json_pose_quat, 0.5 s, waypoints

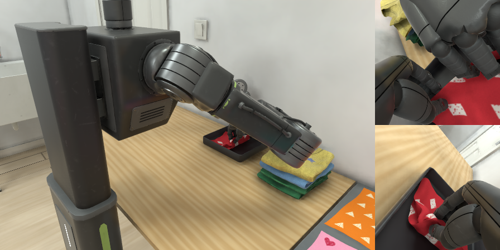R 488 -39 806, 9 12 -99, 2 99 13, 0, tips 11 38 102, 16 49 105, 3 48 105, -10 44 102, -23 44 92. L 583 -45 806, 12 12 -98, 3 99 13, 0, tips 14 -37 102, 17 -50 105, 4 -48 104, -11 -44 102, -23 -45 92. Base. Camera -282 -605 1311, 61 67 -42, 74 -68 -1
{"right": {"position": [0.488, -0.039, 0.806], "rotation": [0.044, 0.015, 0.997, 0.063], "gripper": 0.000, "thumb": [0.011, 0.038, 0.102], "index": [0.016, 0.049, 0.105], "middle": [0.003, 0.048, 0.105], "ring": [-0.010, 0.044, 0.102], "little": [-0.023, 0.044, 0.092]}, "left": {"position": [0.583, -0.045, 0.806], "rotation": [0.062, 0.017, 0.996, 0.062], "gripper": 0.000, "thumb": [0.014, -0.037, 0.102], "index": [0.017, -0.050, 0.105], "middle": [0.004, -0.048, 0.104], "ring": [-0.011, -0.044, 0.102], "little": [-0.023, -0.045, 0.092]}, "base": [0.000, 0.000, 0.000]}

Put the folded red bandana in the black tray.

{"right": {"position": [0.487, -0.058, 0.795], "rotation": [0.045, 0.015, 0.996, 0.069], "thumb": [0.016, 0.058, 0.091], "index": [0.017, 0.033, 0.099], "middle": [0.003, 0.042, 0.101], "ring": [-0.010, 0.043, 0.102], "little": [-0.023, 0.045, 0.092]}, "left": {"position": [0.583, -0.063, 0.795], "rotation": [0.062, 0.017, 0.995, 0.069], "thumb": [0.016, -0.058, 0.091], "index": [0.017, -0.034, 0.099], "middle": [0.004, -0.041, 0.101]}}
